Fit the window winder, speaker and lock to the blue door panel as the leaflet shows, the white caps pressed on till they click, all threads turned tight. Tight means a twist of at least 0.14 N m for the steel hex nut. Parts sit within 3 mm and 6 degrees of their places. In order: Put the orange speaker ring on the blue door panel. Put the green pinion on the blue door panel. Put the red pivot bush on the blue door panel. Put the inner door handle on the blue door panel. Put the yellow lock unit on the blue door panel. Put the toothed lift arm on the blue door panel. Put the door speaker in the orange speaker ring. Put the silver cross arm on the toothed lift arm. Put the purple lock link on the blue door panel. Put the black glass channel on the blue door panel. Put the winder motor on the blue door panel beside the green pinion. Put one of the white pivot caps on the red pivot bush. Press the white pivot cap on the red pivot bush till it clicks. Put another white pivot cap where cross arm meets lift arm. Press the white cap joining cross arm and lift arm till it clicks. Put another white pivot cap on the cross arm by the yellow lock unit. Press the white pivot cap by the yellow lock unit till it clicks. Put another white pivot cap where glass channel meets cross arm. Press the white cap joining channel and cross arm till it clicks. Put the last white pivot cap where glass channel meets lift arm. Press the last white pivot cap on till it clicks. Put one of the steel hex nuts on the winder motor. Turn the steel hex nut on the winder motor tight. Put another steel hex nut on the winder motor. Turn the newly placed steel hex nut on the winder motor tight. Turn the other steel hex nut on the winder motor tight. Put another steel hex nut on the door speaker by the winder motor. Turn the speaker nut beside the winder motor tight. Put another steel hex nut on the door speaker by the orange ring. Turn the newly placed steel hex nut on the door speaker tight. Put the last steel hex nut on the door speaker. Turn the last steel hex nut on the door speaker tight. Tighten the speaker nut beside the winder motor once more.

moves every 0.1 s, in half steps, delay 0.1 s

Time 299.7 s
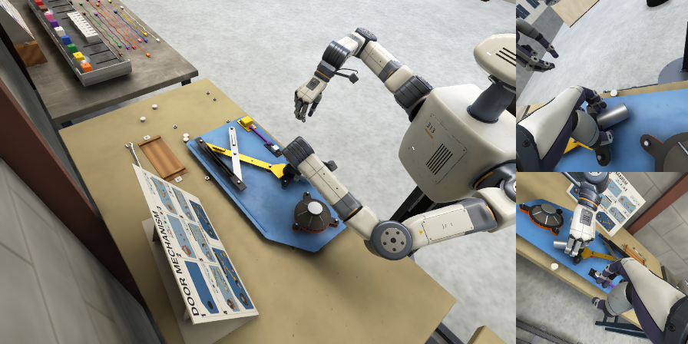C550 R557663456500600500423500436026t514526624i524567625m506567625r490540566l479539560e617634540 L550689409497600500464499407047t515484624i524422625m506422625r490459564l478460558e595660333

Lr500500502
L500490500r500500502
L500472500
L501450502l501501501
L501430502
L500428500
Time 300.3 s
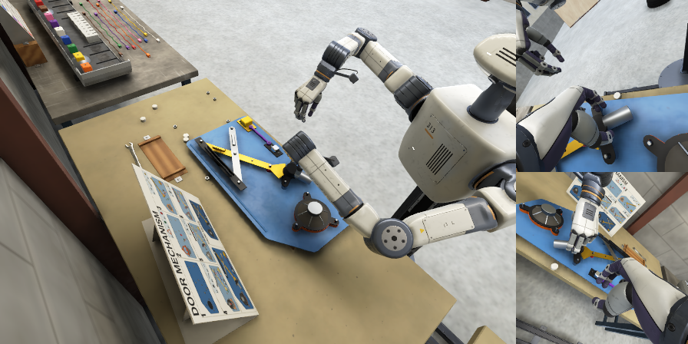C550 R557663456500600500423500436026t514526624i524567625m506567625r490540566l479539560e617634540 L550678409497600500464499407047t515484624i524422625m506422625r490459566l479461560e594656334

L500438500
L500462500
L500482500
hold
hold
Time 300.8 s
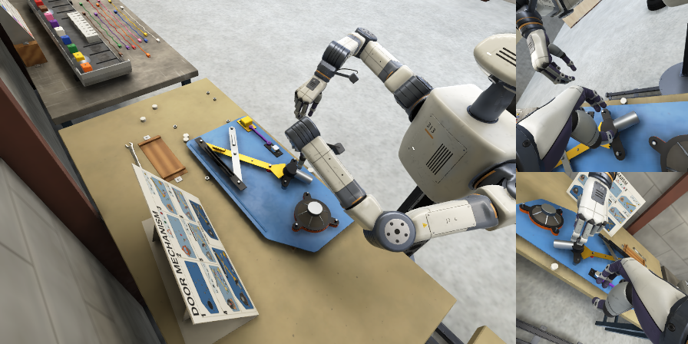C550 R557663456500600500423500436026t514526624i524567625m506567625r490540566l479539560e617634540 L550671409497600500464499407047t515484624i524422625m506422625r490459566l479461560e593651335

hold
L510498478502488499500e508502464
L521496452502476499500
L537494416501458498500
L549492391501446498500
L557490376501438498500
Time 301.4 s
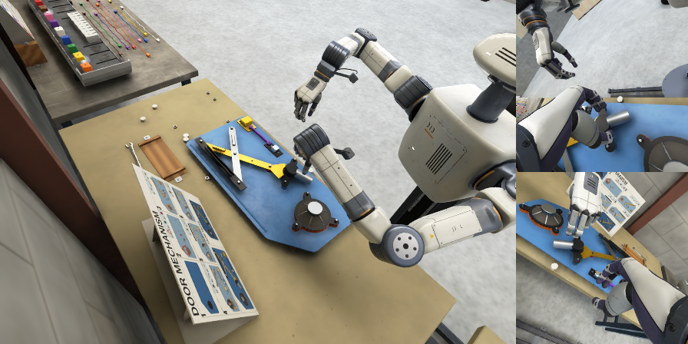C550 R557663456500600500423500436026t514526624i524567625m506567625r490540566l479539560e617634540 L555670398497600500483499401047t515484624i524422625m506422625r490459566l479461560e600655316

L559490371501434498500
L561490369501432496500
L561490369501432496500
L561490369501432496500
L560490367501432498500e637480400
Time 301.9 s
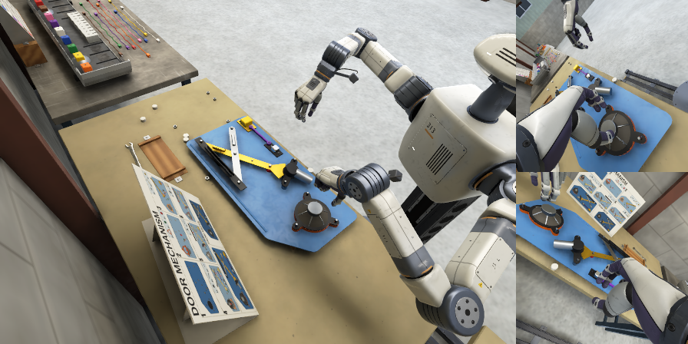C550 R557663456500600500423500436026t514526624i524567625m506567625r490540566l479539560e617634540 L571668363499600500545501411047t515484624i524422625m506422625r490459566l479461560e626657285

L562490366501432498500
L560488367499432498500
L561490369499432498500
L559490369499432498500
L557490376499438498500
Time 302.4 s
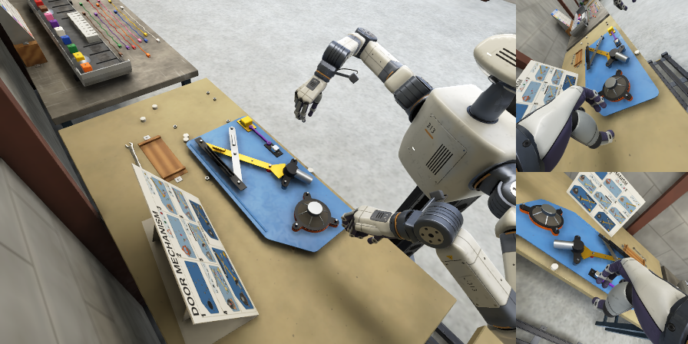C550 R557663456500600500423500436026t514526624i524567625m506567625r490540566l479539560e617634540 L584665333500600501584501445047t515484624i524422625m506422625r490459566l479461560e664649268

L550490389498444499500
L539494415498456499500
L526496442500470500500
L512498469500484500500
hold
